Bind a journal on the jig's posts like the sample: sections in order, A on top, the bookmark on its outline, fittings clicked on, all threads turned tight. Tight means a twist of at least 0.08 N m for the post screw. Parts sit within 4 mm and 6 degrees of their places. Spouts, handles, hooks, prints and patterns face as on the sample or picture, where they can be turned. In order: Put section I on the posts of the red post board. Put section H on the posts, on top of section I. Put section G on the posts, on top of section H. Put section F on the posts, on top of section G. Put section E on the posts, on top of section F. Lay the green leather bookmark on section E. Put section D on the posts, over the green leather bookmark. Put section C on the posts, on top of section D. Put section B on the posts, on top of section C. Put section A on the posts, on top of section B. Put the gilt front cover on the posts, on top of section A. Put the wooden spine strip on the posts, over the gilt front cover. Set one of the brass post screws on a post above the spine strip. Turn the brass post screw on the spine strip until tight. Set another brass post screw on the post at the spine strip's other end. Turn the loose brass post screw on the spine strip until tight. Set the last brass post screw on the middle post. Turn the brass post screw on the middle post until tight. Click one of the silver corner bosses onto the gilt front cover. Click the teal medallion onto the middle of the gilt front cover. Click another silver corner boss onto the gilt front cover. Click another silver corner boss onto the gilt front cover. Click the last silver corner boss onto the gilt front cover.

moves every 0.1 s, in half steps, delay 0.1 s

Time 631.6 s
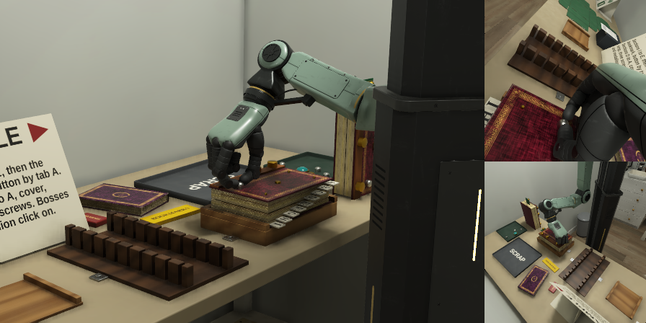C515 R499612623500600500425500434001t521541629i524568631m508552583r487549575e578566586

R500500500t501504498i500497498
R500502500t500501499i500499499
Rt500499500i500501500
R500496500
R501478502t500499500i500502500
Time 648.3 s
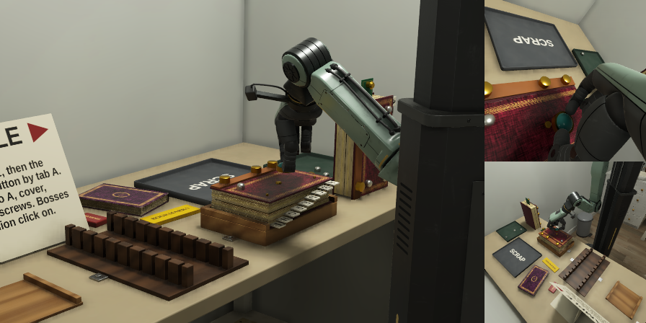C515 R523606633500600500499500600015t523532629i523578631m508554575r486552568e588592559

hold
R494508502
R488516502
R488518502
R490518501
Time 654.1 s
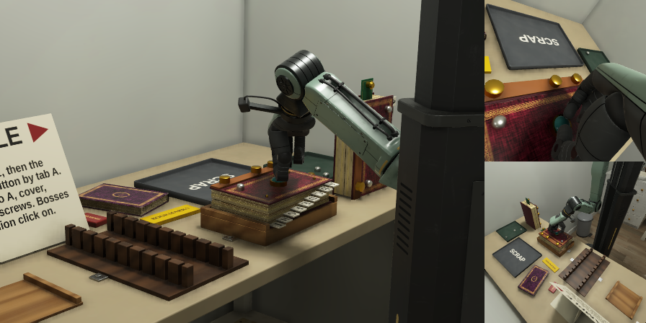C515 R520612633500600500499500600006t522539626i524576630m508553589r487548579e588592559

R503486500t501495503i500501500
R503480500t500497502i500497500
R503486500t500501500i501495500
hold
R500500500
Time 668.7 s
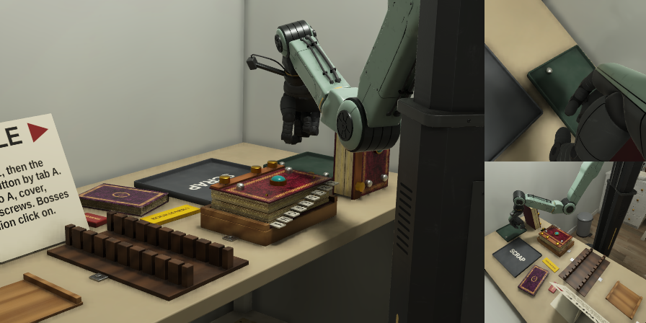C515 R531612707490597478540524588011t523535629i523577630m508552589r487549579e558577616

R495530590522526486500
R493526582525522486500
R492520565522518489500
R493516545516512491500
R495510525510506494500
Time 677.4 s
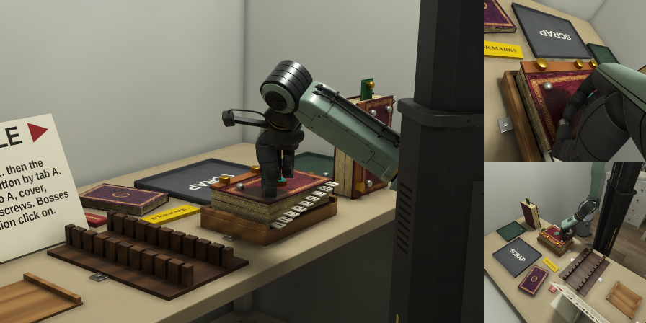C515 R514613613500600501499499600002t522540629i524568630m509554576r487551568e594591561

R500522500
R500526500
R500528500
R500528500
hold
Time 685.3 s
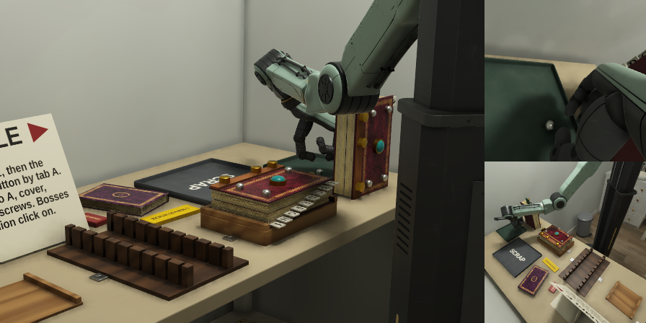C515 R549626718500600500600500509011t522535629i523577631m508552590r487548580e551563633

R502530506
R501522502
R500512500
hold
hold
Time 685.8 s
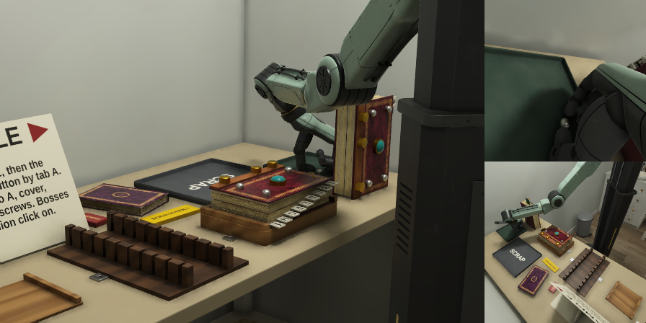C515 R549633720500600500600500509011t522535629i523577631m508552590r487548580e551561634

hold
Rt500503500i500496500
Rt500505500i500495500
Ri501494500
Ri501494500
Ri501494500
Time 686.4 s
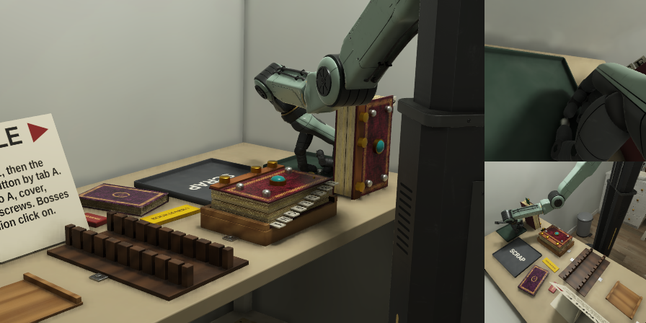C515 R549633720500600500600500509004t522539629i524572631m508552590r487548580e551561634

Rt500501500i500494500
Rt500499499i500499498m500500499
Rt501502498i501498497m500500497r500500498
Rm500500496r500500496
Rt501504499i501496500m500500496
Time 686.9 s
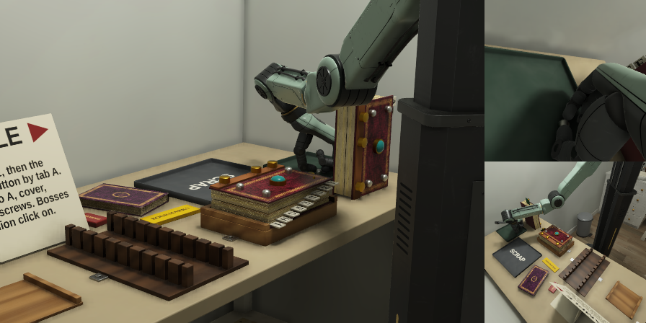C515 R549633720500600500600500509003t522539628i525568630m508552588r487548579e551561634

Rt500504499i500496500m500500496r500500496
Rt500505498i500495499m500500496r500500497
Rt500507498i500495498m500500496r500500497
Rt501507497i501494497m500500496r500501497
Rm500500496r500501497
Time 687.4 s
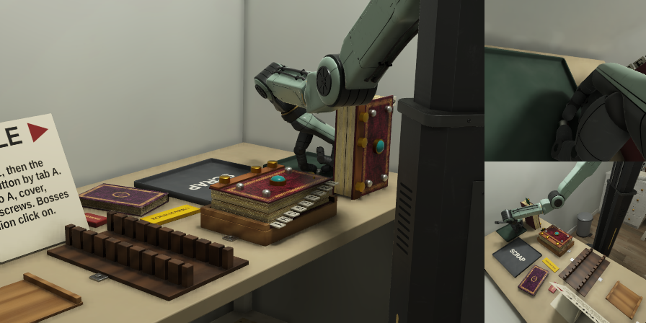C515 R549632720500600501600500509002t522539629i524568631m508553581r487548573e551561634

hold
R500496500m500501497r500501497
R500484500
R497468497500498500500t500505498i501496498m500501498r500501498
R492454491498490501500t500503499i501497499m500500501r500501500
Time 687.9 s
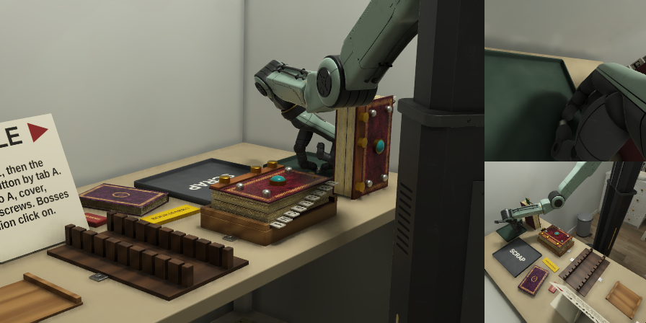C515 R549630720500600500600500509003t523539629i524568631m508553577r487550569e551562634

R484454482498478501500t500504499m500500502r500500501
R475462471498466501500t500505498i500496498
R470466465498458501500t500506498i500495498
R468464462498454501500m500500499r500501499
R465464459497452503500t500507497i501494497m500500498
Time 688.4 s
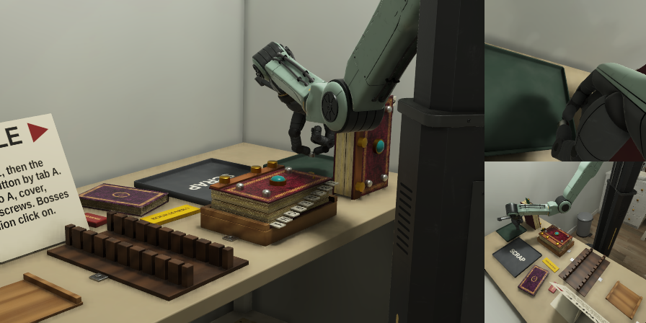C515 R543619713499600499593502536002t522540629i524568631m508554578r487550569e553571623

R465466459497452503500
R468466459498452501500i501493496r500501499
R468466456498450501500t501506497
R472468455500450503500
R474472454500452503500
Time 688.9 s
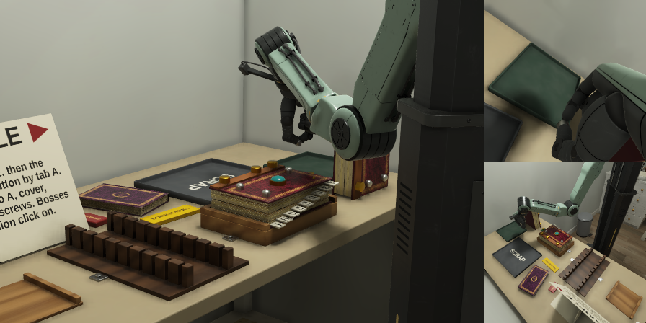C515 R533608700498600497563504578002t523540629i524568631m508554576r487552568e557582605

R478474453498452501500
R483476452500452500500
R486478449503452500500
R490480445503452500500
R493482446503452500500
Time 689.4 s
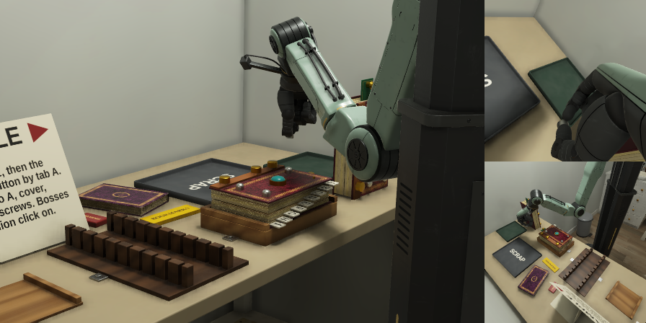C515 R529602687499600498526502597002t523540629i524568631m508554576r487552568e562587595

R499486446501452502500
R505492444500452500500
R509498443500452500500
R513502442500452500500
R519508439501452502500
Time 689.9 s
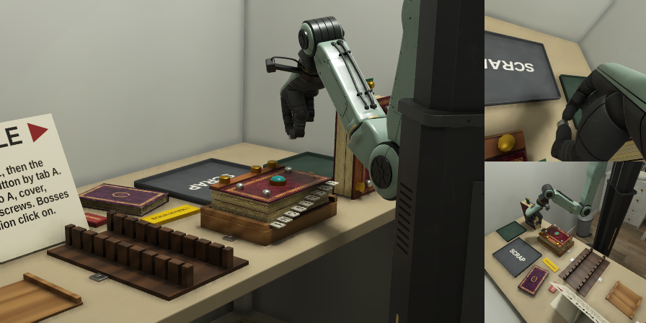C515 R530599670500600500475500597002t523540629i524568631m508554576r487552568e572591579

R524512438498450501500
R528516437498450501500
R529520439500452500500
R530520440499454498500
R527518445497458500500
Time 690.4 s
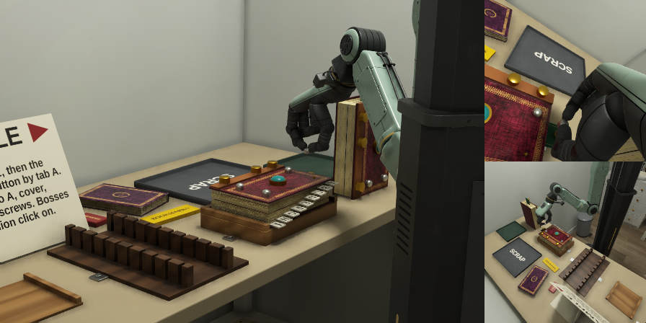C515 R536603655500600501437499578002t523540629i524568631m508554576r487552568e579593566

R520514459497470500500
R515510474497480500500
Rt499506497i501494497m500501499
R502502499500498500500t499504498i501495498
R500500500500500500500t500503498i501496498m500500501r500499501
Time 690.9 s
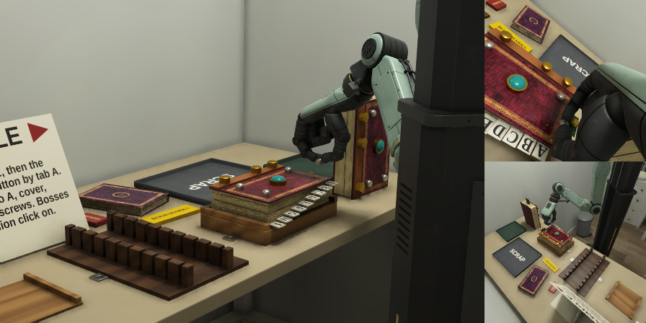C515 R540606647500600500422500563003t522540629i524568631m508554576r487552568e580592559

Rm500499503r500499502
R499502498m500499504r500498503
R493512495
R489520491
R488520489
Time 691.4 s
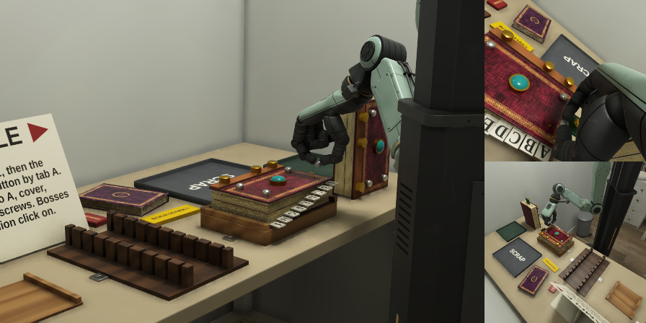C515 R539608645500600500422500563002t522539629i525568631m508553579r487550571e580592556

R489518491
R495516494
R499514498
R500514500
R500512500
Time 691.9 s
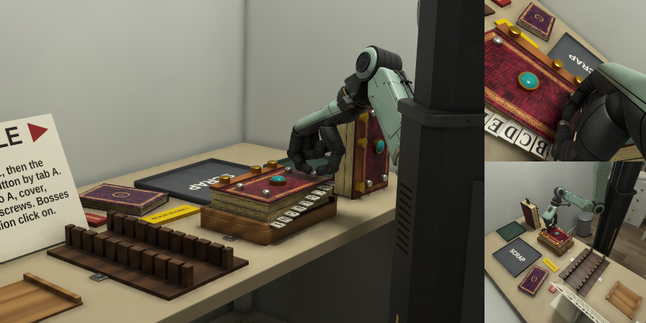C515 R538612644500600500422500563002t522539629i525568631m508553580r487550571e581592554

hold
Rm500500501r500500501
R500502500t500505498
Rm500500499r500501499
R500502500t500508497i501494497
R500506500t501511495i502491495m500500498
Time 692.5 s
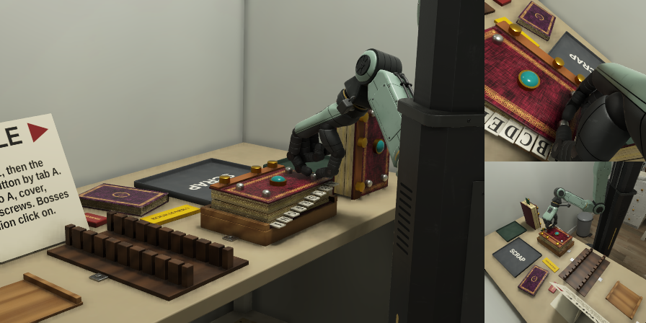C515 R538613644500600500422500563003t522539629i525568631m508553580r487550571e581592553

R500510500t501513494i502489494m500500498r500500498
R500516500m500501498r500501498
R499520498t501514494m500501498
R500522500t501513494
R500526500
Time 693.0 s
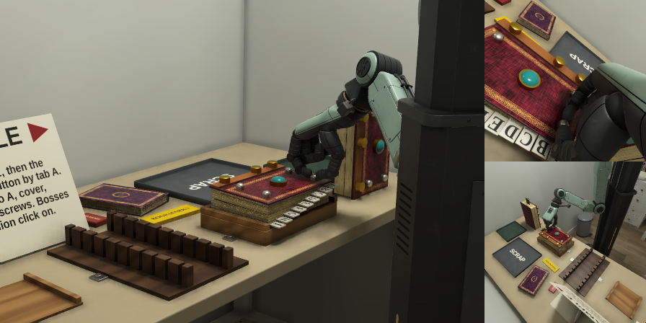C515 R538614644499600501422499563003t522539628i525568630m508554577r487552568e582591552

R500526500
R500526497
hold
hold
R499518498
R500510500
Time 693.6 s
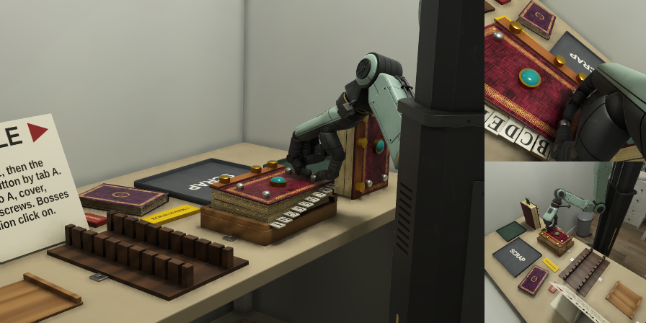C515 R538614644499600501422499563004t522538628i525568629m508554576r487552568e582592552

R500506500
R502502499
R502498499
R500498500
Ri502488494r500500499
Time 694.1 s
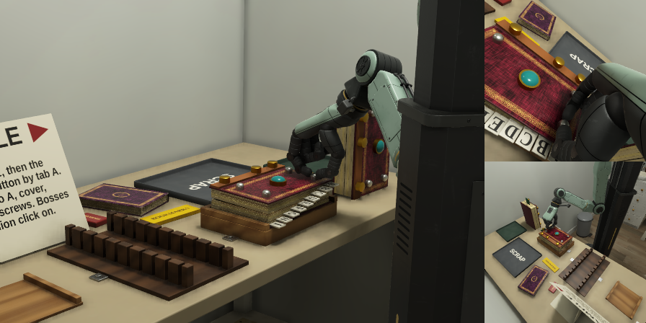C515 R538613644500600500422500563003t522539629i525568630m508554576r487552568e581592553

R500500500
hold
hold
R500498500t501508497i502492497m500500499
R500496500t500506497i501494497
R500496500
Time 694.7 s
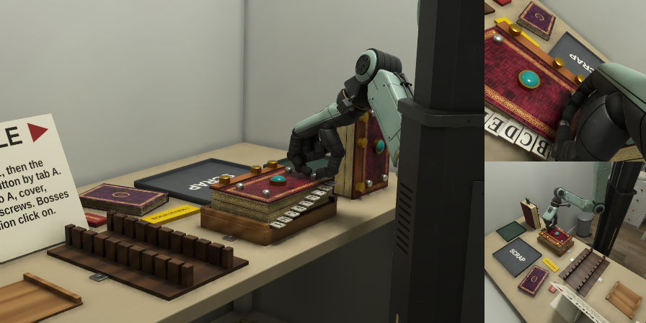C515 R538613644500600500422500563003t523539629i525567631m508554576r487552567e581592553

hold
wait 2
R500498500
R502496499
R502496499
Rt501507497i502493496
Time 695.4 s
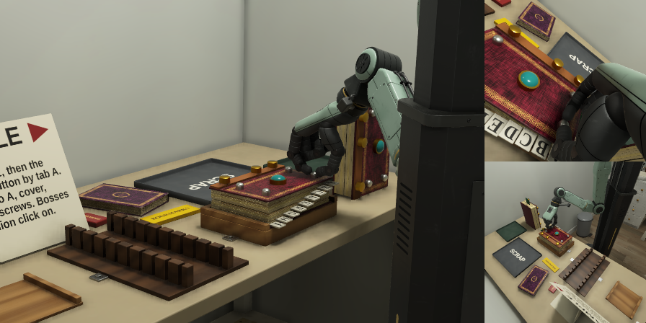C515 R538612644500600500422500563003t522539629i524568631m508554575r487552567e581592553

Rt501508497i502491496
Rt501509496i502490495
Rt501510496i502489494
R500500500t500508497i501492496
R500504500t500502499i500498499
R500506500t500499500i500501500
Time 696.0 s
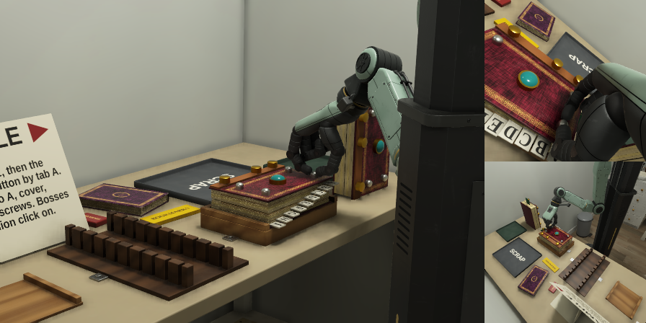C515 R538612644500600500422500563003t523539629i526567631m508554575r487552567e581592553

Ri500501500
R500498500t500499500i500502500
R500482500t500498500
R497466500t500496500i499505500m500499502r500499502
R489450499t500494500i499509499m500499507r500498506
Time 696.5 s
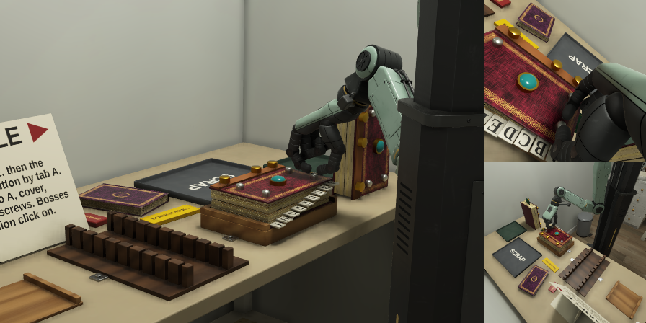C515 R538610644500600500422500563005t523537629i525569631m508554575r487552567e581592554

R482438500t500492500i498511499r500497508
R475434498t500491500i498511499m500500507r500498508
R469432497t499490500i498511500m500500507r500499506
R467434499t498489506i498511502m500500506r500500504
R470438499t497489512i497511508m500500504
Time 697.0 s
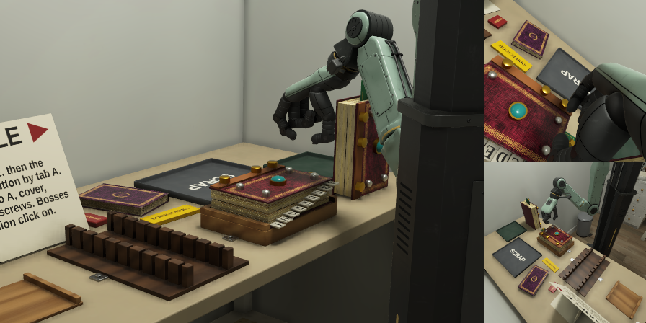C515 R531593644500600500422500563026t522524629i523586630m508553586r487548578e579593565

R476452499t497489516i497510513m500500502
R483466499t499492513i498510517r500500501
R492484499t502489508i500506511
Rt501489503i500509505
Rt501490501i500510501
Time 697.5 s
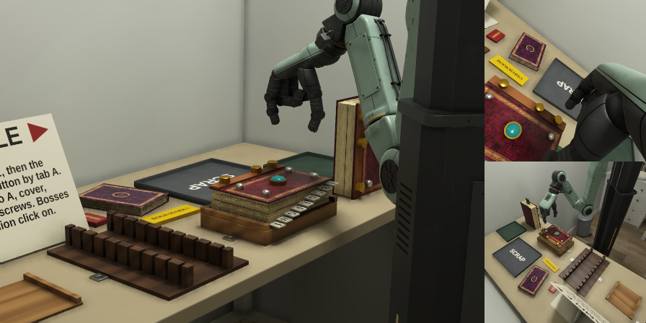C515 R526583643500600500422500563051t520507649i519602650m508553589r487549580e574592577

Rt499489500i500513500
Rt500488500i500512500
Rt499488498i500511499
Ri500509498
hold
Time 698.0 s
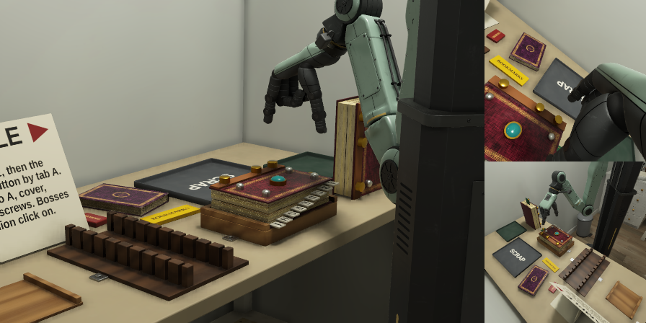C515 R527583643500600500422500563080t520489648i519623649m508553589r487549580e574592577

hold
Rt500499500
hold
hold
hold
hold
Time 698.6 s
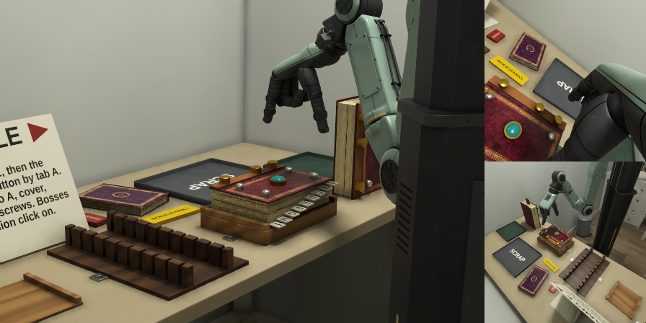C515 R527583643500600500422500563082t520487647i519622649m508553589r487549580e574592577

hold
hold
hold
hold
hold
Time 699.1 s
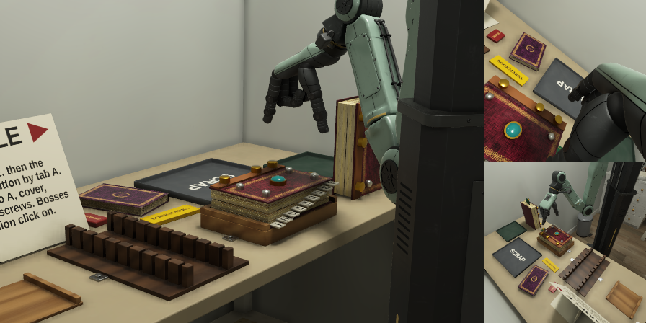C515 R527583643500600500422500563082t520487647i519622649m508553589r487549580e574592577

hold
hold
hold
hold
hold
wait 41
done
